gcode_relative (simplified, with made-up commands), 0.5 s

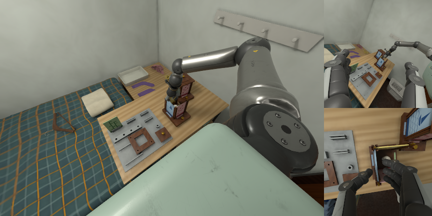R 524 -416 249, 23 -12 -97, -1 -99 12, 23, tips 0 -21 145, 23 19 147, 0 19 147, -23 20 146. L 374 317 578, 51 -85 -9, -78 -51 38, 126, tips 0 76 145, 23 -74 147, 0 -74 147, -23 -74 147. Base. Head -35 53. Camera 114 -42 862, 49 -34 -80, -57 -82 0

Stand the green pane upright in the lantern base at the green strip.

T1 G91 G1 X0.3 Y-0.3 Z0.9 A0.0 B0.0 C0.0 S29.6
T1 M100 (thumb) 0.0 1.3 0.5
T2 G91 G1 X0.5 Y0.0 Z-0.1
